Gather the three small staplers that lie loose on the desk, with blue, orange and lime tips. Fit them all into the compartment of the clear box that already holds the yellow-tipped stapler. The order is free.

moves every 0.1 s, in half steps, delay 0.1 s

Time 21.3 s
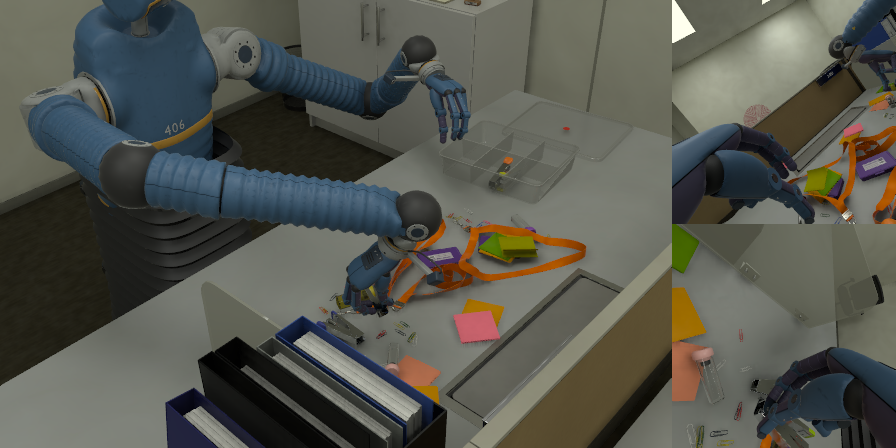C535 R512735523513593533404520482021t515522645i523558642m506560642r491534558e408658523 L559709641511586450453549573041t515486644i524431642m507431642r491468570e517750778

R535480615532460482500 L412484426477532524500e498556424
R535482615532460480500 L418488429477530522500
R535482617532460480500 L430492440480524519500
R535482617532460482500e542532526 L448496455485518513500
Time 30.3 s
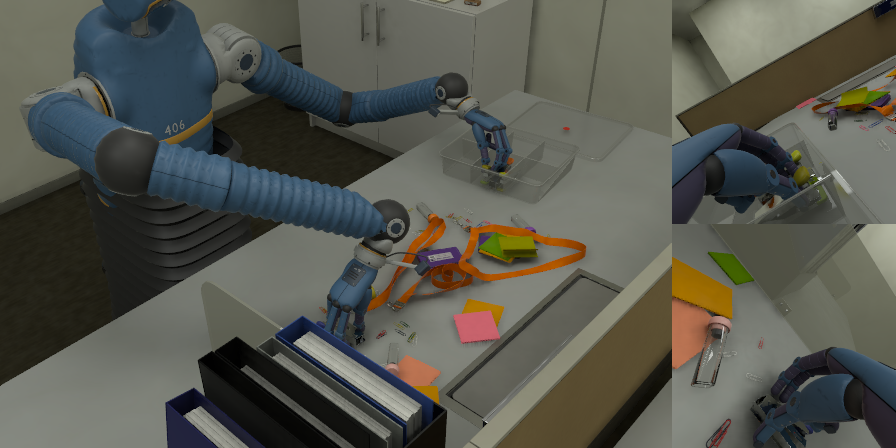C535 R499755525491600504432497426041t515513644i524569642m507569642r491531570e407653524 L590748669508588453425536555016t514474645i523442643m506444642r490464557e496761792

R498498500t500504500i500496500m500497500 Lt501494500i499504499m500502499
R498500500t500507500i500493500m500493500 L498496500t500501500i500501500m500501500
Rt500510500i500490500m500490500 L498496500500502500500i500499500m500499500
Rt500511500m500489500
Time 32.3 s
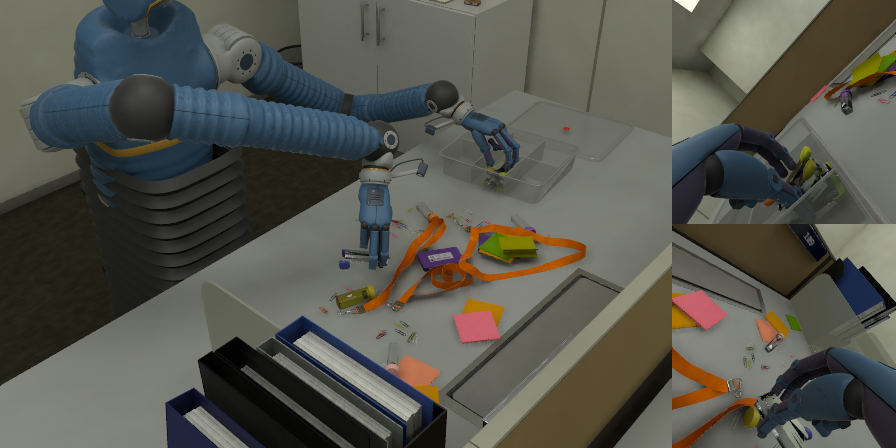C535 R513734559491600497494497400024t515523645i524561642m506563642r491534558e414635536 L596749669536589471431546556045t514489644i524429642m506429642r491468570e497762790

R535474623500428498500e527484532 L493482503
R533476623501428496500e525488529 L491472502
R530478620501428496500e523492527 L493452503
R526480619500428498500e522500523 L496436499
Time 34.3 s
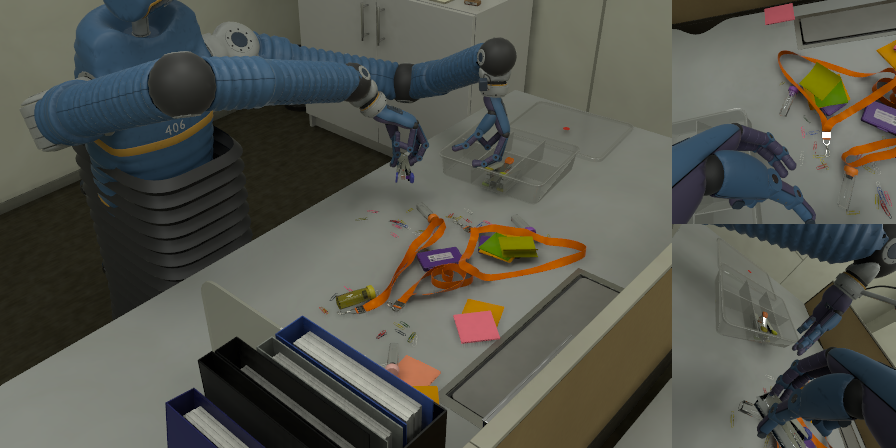C535 R531724640506600493600494507024t515523645i524561642m506563642r491535558e428631552 L569723641431572491428434522045t514489644i524429642m506429642r491468571e542724753

L438516449517478569500e516474470
L436516449515478568500e510480478
R496494499 L439518456513480561500e505492485
R496496499 L448516464513484551500e501512484
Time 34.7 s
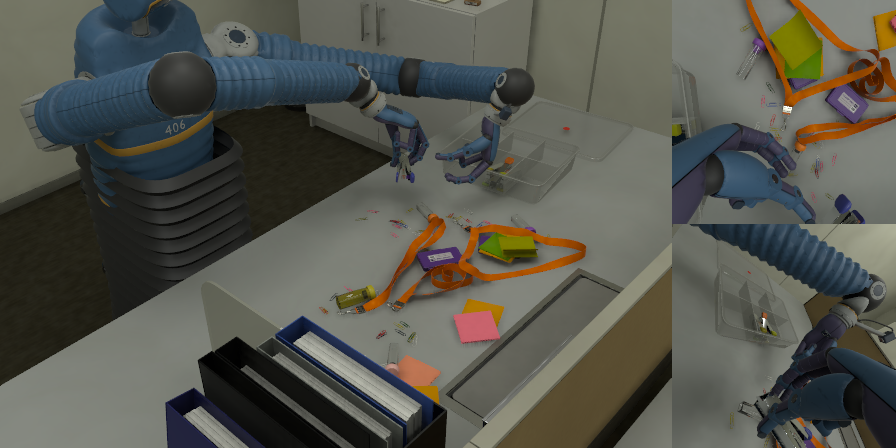C535 R531724640507600493600493507024t515523645i524561642m506563642r491535558e428631552 L555724630407532485467406504045t514489644i524429642m506429642r491468571e545717747

Rt500508500m500495499 L462512474507488536500
L477508483504492521500
L489500494502496511500
L492498498
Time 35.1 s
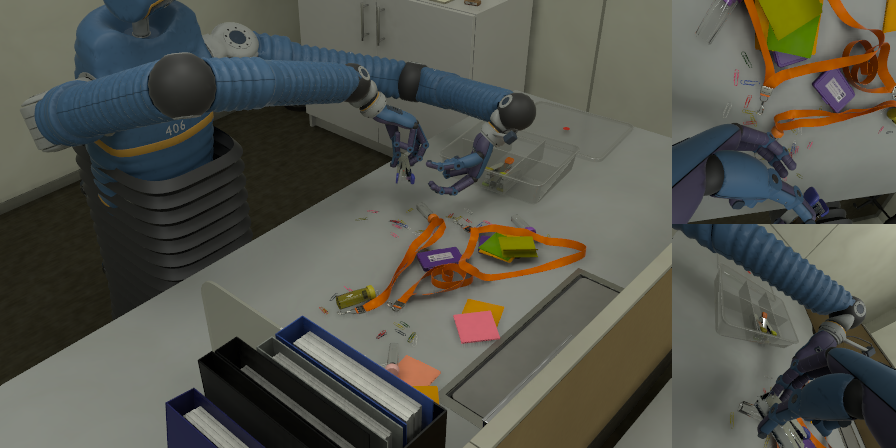C535 R531724640507600493600493507024t514523645i524561642m506564643r491535558e428632551 L549726625403511479489401497045t514489644i524429642m506429642r491468571e545719745

hold
L498496500
L498496500
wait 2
Rm500494497
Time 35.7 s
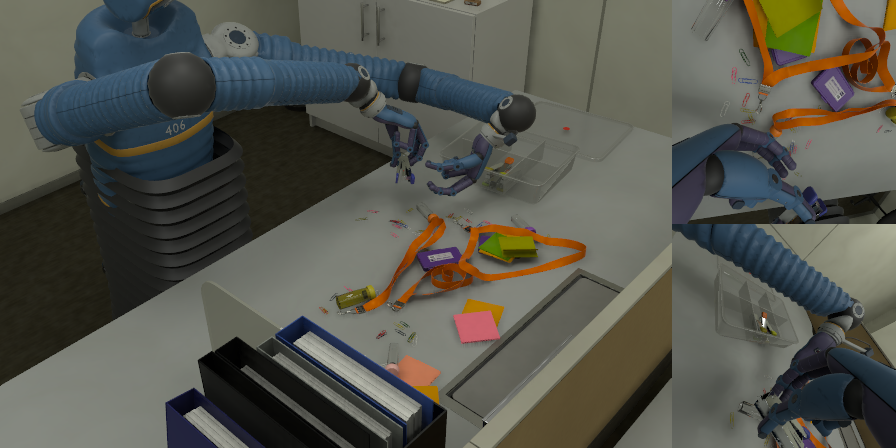C535 R531724640507600493600493507024t514523645i524561642m506564643r491535558e428631551 L548726624403510479490401497045t514489644i524429642m506429642r491468571e545720745

L496498499
hold
hold
hold
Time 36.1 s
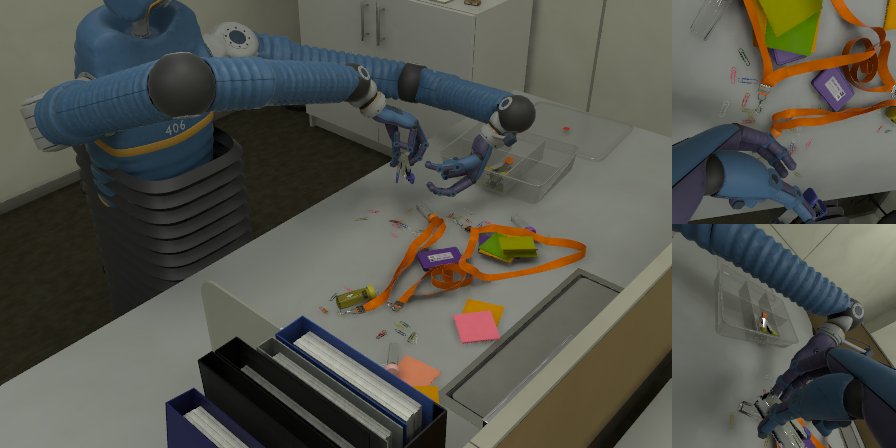C535 R531724640507600493600493507024t514523645i524561642m506563643r491535558e428631551 L548726624403510479490401497045t514489644i524429642m506429642r491468571e545720745

L488500500505500507500
L478504500509502516500
L463504501509502518500
L457500502508502514500
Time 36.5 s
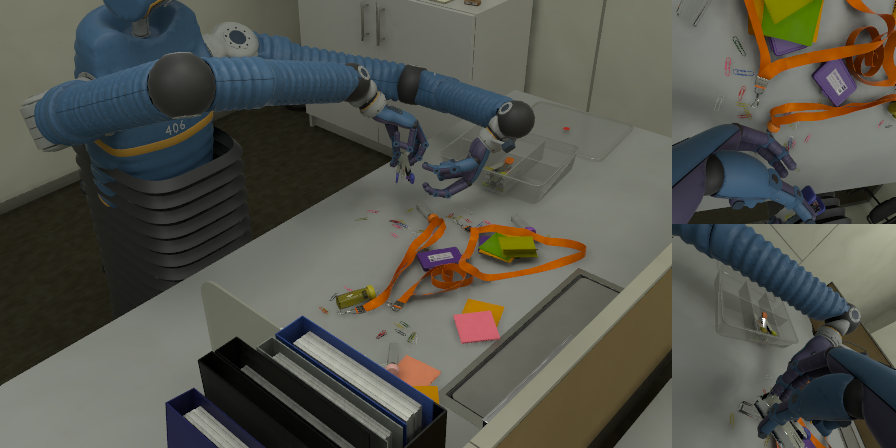C535 R531724640507600493600493507024t514523645i524561642m506563643r491535558e428631551 L546727624402505480496400494045t514489644i524429642m506429642r491468571e545721744

L460496505
L471494503
L484494501
L492496500
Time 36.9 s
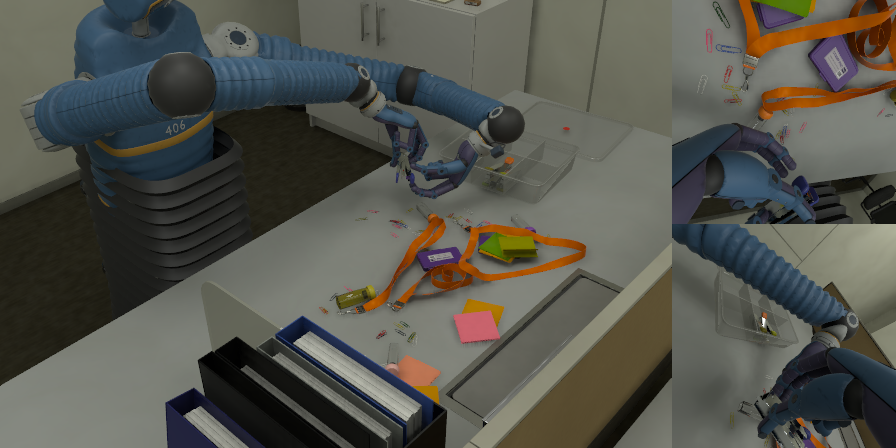C535 R531724640507600493600493507024t514523645i524561642m506563643r491535558e428631551 L539727625402500481502400491045t514489644i524429642m506429642r491468571e544723746

hold
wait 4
Rt502508500 L500494500
hold
L498496500
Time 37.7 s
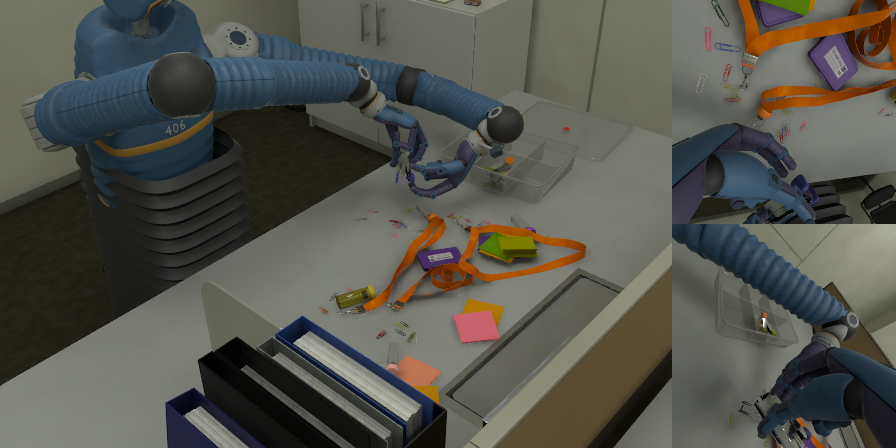C535 R531724640507600493600493507024t515523645i524561642m506563643r491535558e428631551 L539727625402500481502400491045t514489644i524429642m506429642r491468571e544723746

hold
hold
L494496501t500498500i500501500m500501500
L489494502t500495500i500505500m500505500
Lt500491500i500508500m500508500
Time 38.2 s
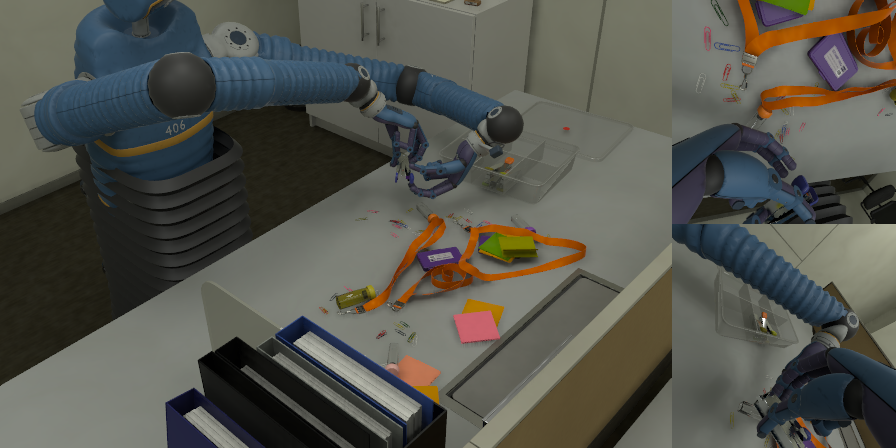C535 R531724640507600493600493507024t515523645i524561642m506563643r491535558e428631551 L538727625402500481502400491044t515488644i524429642m506429642r491468571e544723746

Lt500490500i500510500m500510500
Lt500489500i500511500m500510500
Lt500495500i500504500m500504500
Lt500501500i500499500m500504500
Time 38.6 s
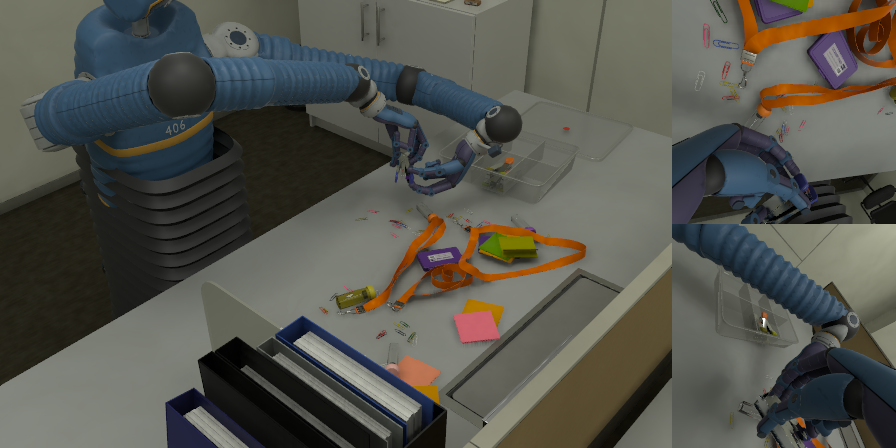C535 R531724640507600493600493507024t515523645i524561642m506563643r491535558e428631551 L537726625402500481502400491023t515477644i524439642m506440642r491468571e544723747

L496496499t500495500i499503498m500501499
Lt501488500i499507498m500504498r500500497
Lt501480500i499511497m500506497r500500496
Lt501479499m500508497
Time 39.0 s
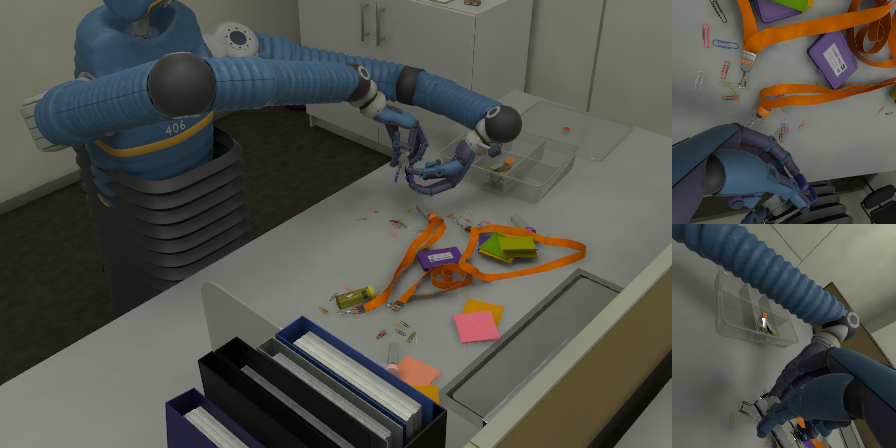C535 R531724640507600493600493507024t515523645i524561642m506563643r491535558e428631551 L537726625402500481502400491021t515476644i524440642m506442642r491468570e544723747

Rt500504500i499497499m500497499 Li498511496r500499496
R498492500t500499500i500501500m500500501 L498494500i498512496r500499496
Rm500501500 L498492500
Rt500499500 Lt502482499r500499497
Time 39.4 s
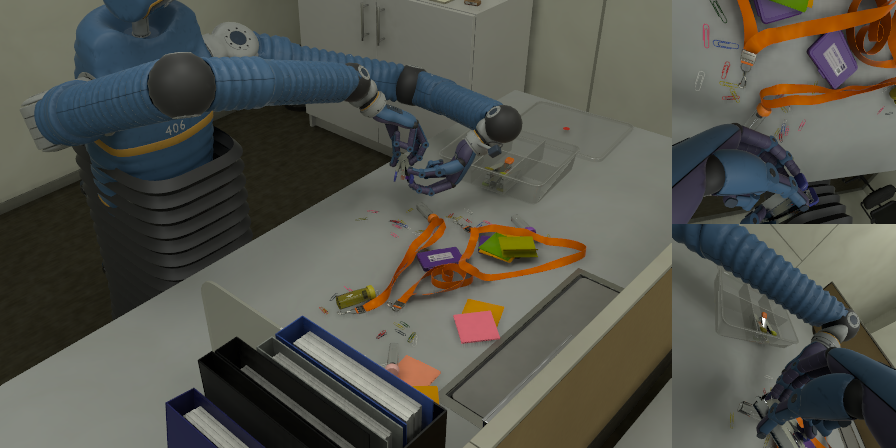C535 R531723640507600493600493507026t515522645i523561643m506564644r491535558e428631551 L538726625402500481502400490018t514474644i524440643m506442642r491467564e544723747

Ri500501500m500501499 Lm499509496r500499497
Rt500499500i500502500m500501500
Rt500495500i500505500m500505500r500500501 Lr500499497
Rt499490500i500509500m500507500r500498506
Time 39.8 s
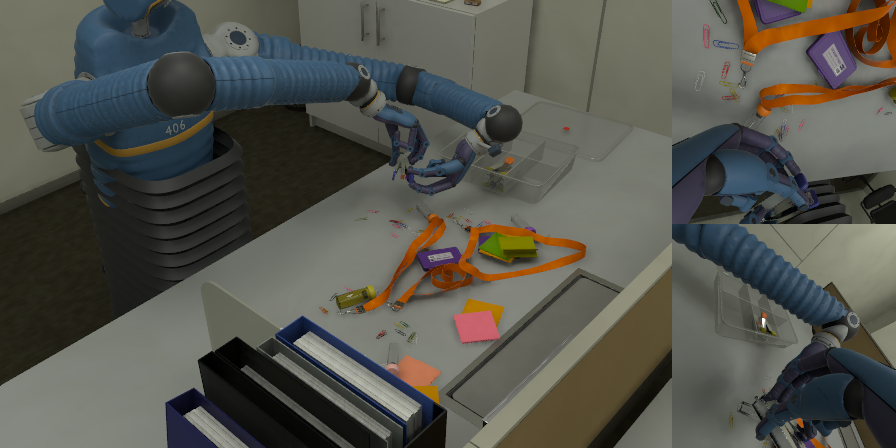C535 R531723640507600493600493507029t516520645i524563643m506565643r491535558e427631551 L538726625402500481502400491018t514473644i525440643m506442642r491466560e544722746

R496488501t499485499i500511500m500509499r500498506
R493474503t500487498i500511499m500510499r500498507 Li497513495r500499499
R493456503t500488498i500511500m500510500r500498506 L500494502498500498500m500506498
R493438505t500491498i500511500m500511500r500498506 L503492507497500495500
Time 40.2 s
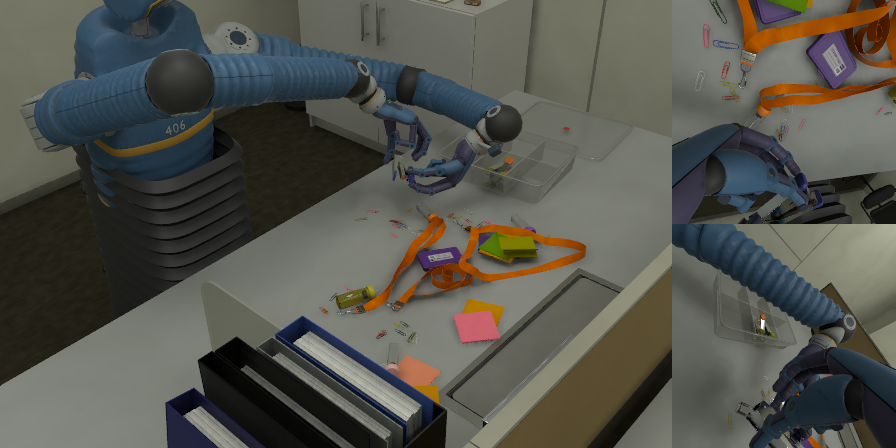C535 R531720640507600493600493507057t515505644i524576642m506577642r491533565e427630551 L538726625402500481502400491016t514473644i524439643m506443641r491465558e544722747

R493434505t500490498i500511500m500511500 L515484517490498488500
R493440505t500494499e492474509 L530474532480498476500
R493456503e497484507 L545464549469496461500
R496474501m500501500e501494506 L559458562461494450500
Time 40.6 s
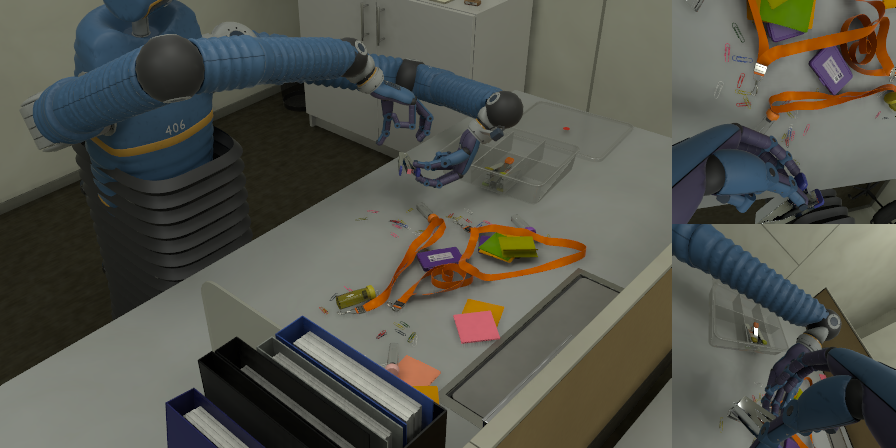C535 R530708641507599493600493507079t515494642i524588642m506589642r491531570e424624552 L543723630403511479489401501016t514473644i524439643m506443641r491465558e544720751

R498488500 L568462570458494445500
L569464574456494443500
L567468576454492442500
L567474576454492440500
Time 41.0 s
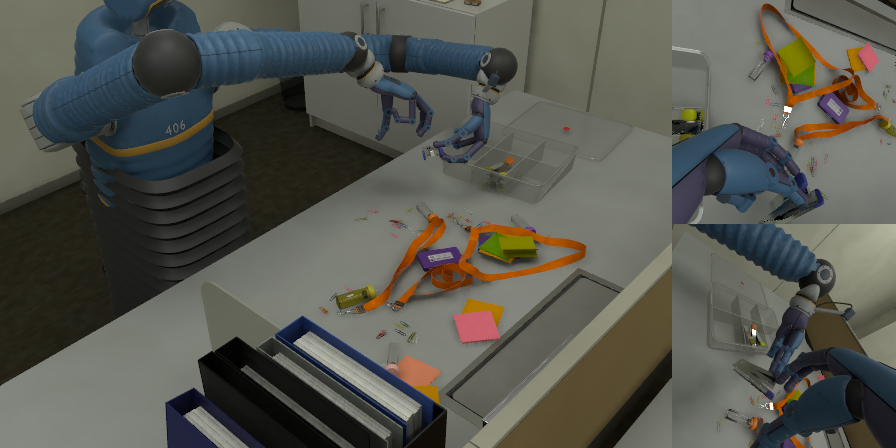C535 R530706641507600493600493507080t515494642i524589642m506589642r491531570e423622553 L556718642412536470456414526016t514473644i524439643m506443641r491465558e539709773

L565482576456492443500
L562490571456494445500t504483499i498514494
R496498499 L560496569457494447500
L558502568457494449500e431366574
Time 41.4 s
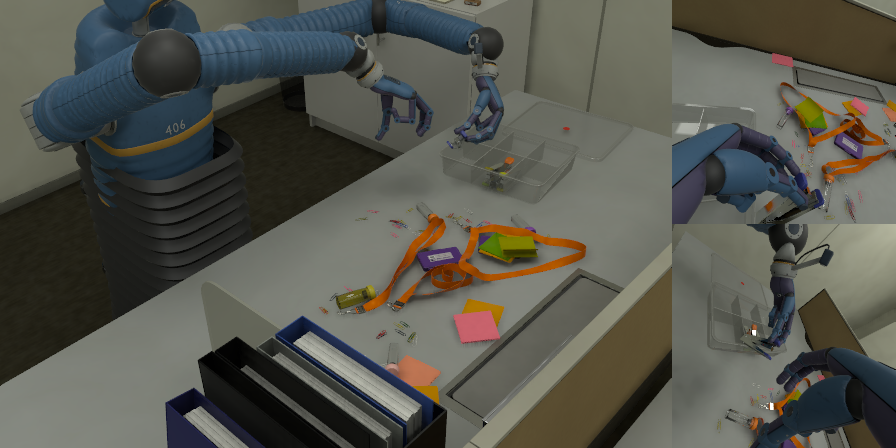C535 R530706641507600493600493507080t515494642i524589642m506589642r491531570e422622552 L572716658436558449423457547016t514473644i524439643m506443641r491465558e525688799

L558506568458492451500
R498496500 L553510561464492456500
L545514553470492464500
R498496500 L533510539479494473500
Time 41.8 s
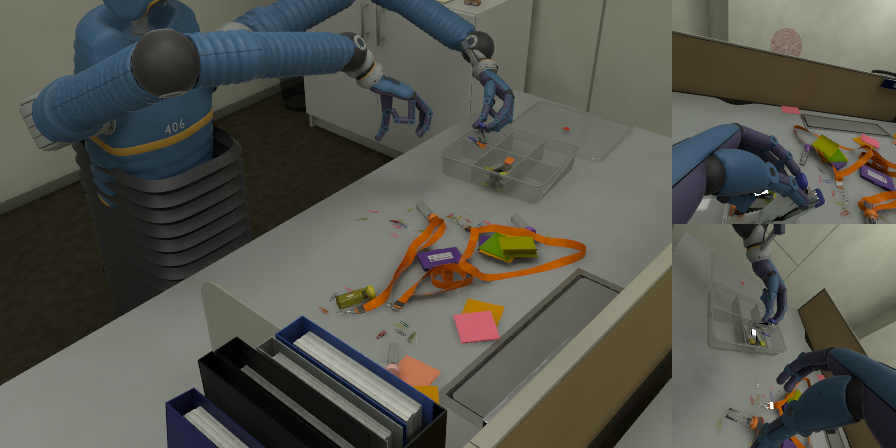C535 R530706641507600493600493507080t515494642i524589642m506589642r491531570e422622552 L584718669457560433414495551016t515473644i525440643m506444641r491465558e511666812

L520504524485496483500
L507500507492498490500
R496496499 L500498502
hold
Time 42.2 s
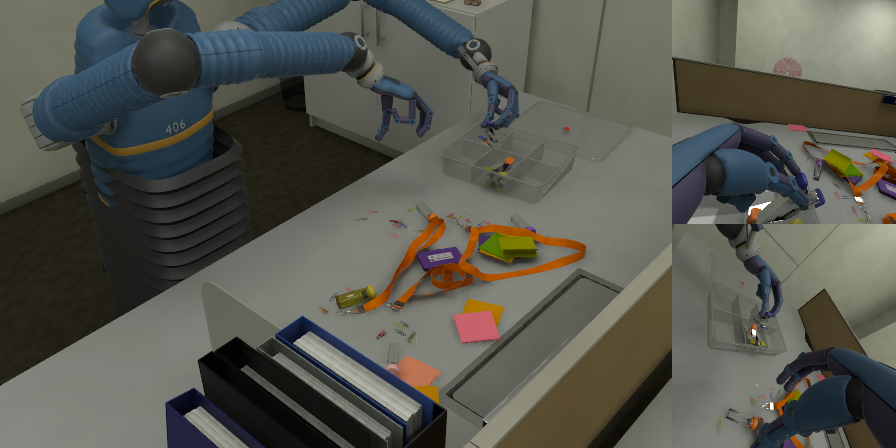C535 R530706641507600493600493507080t515494642i524589642m506589642r491531570e422622552 L590720675468557424413513547016t515473644i525440643m506444641r491465558e508668816

hold
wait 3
L496496497
hold
hold
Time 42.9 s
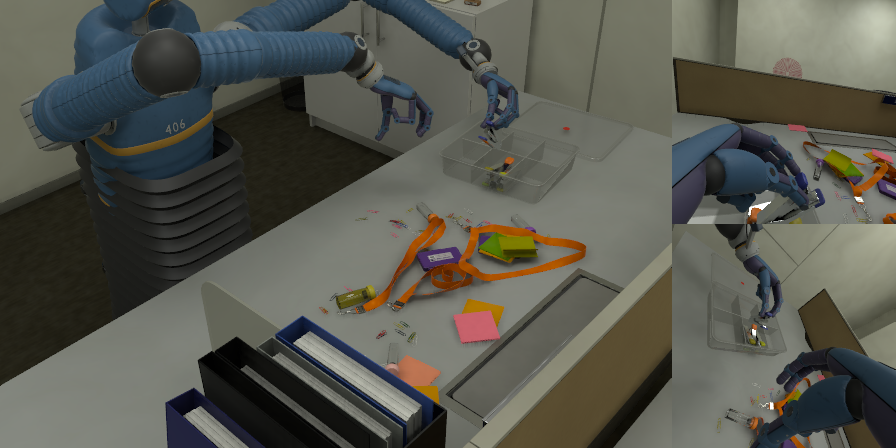C535 R530706641507600493600493507080t515494642i524589642m506589642r491531570e422622552 L590720675467557424413513547016t515473644i525440643m506444641r491465558e507668816

L498494500i497514494m500504498
hold
hold
L496498499504498499500
L498500500509492498500e503496496
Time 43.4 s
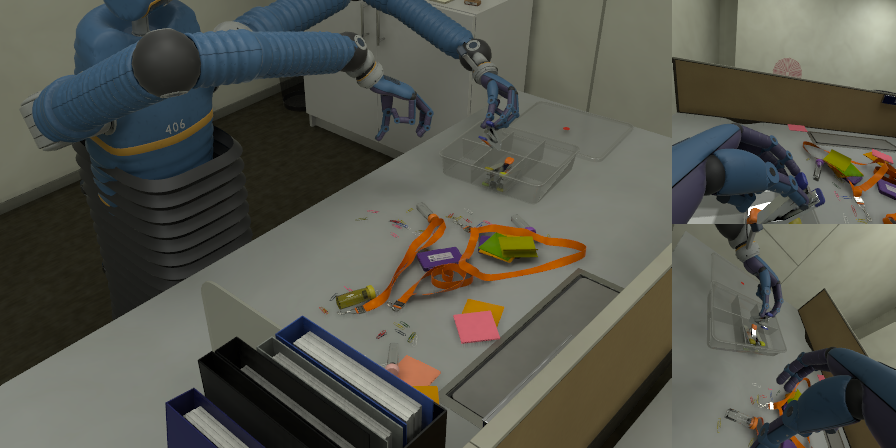C535 R530706641507600493600493507080t515494642i524589642m506589642r491531570e422622552 L590720675467557424413513547016t515473644i525439643m506444641r491465558e508668816

L498504500513488494500
L496508499516486493500e501480496
L496514499513490494500e505492495
L496518499507494497500e507504495
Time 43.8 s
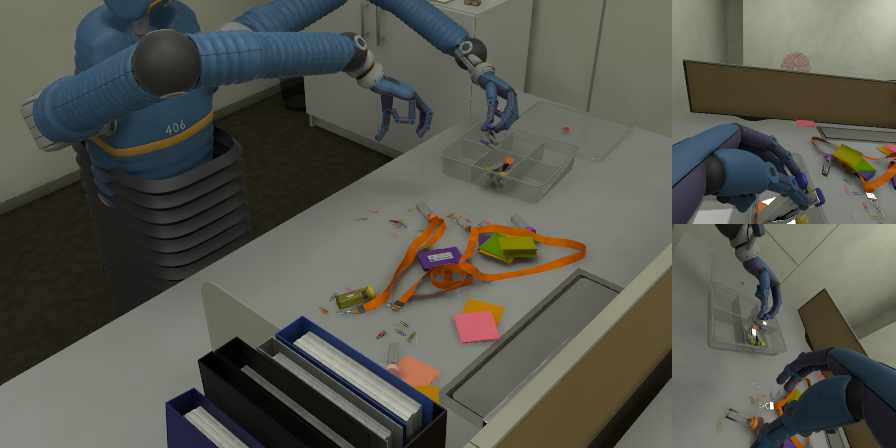C535 R530706641507600493600493507080t515494642i524589642m506589642r491531570e422622552 L590722675473563427410512543016t515473644i525439643m506444641r491465558e507663816

L495524503504496499500e507508495
L493522505e505506497
L491516504500498498500e502510500
L491514504e502510500
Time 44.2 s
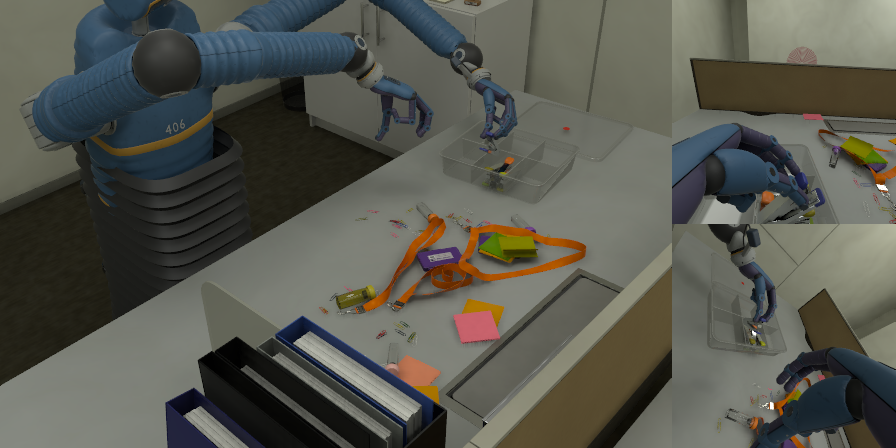C535 R530706641507600493600493507080t515494642i524589642m506589642r491531570e422622552 L590728675478567429409511539016t515473644i525439643m506444641r491465558e507662815

L491516502500498500500e504512499
L494518501
L496518499
L498518500
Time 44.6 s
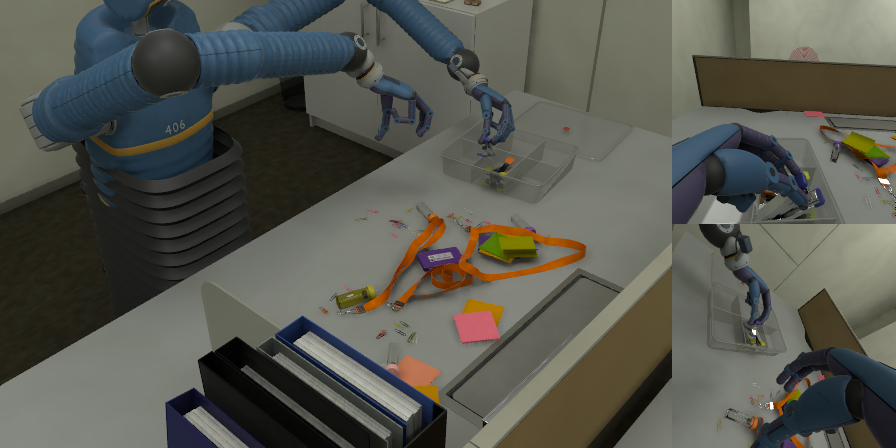C535 R530706641507600493600493507080t515494642i524589642m506589642r491531570e422622552 L589732676479567429408511538016t514473644i525439643m506443641r491465558e507663816

L498518500500504500500
L496516499500508498500
L495512495505508495500
L493508493510506492500t505483499i497515494
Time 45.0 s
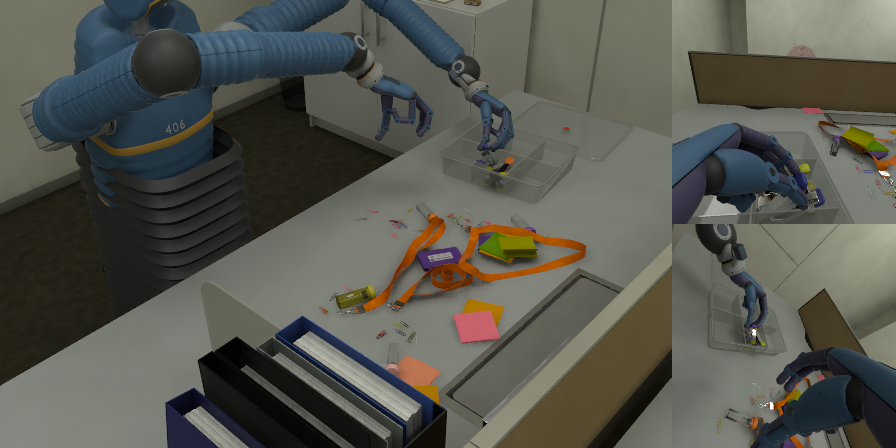C535 R530706641507600493600493507080t515494642i524589642m506589642r491531570e422622552 L589737676477567429410512541016t514473644i525439643m506443641r491465558e508667816

L487506491515504487500
L486504489519502483500e511482488
L486504489520500481500e511482488
L488504489518500483500e513486484
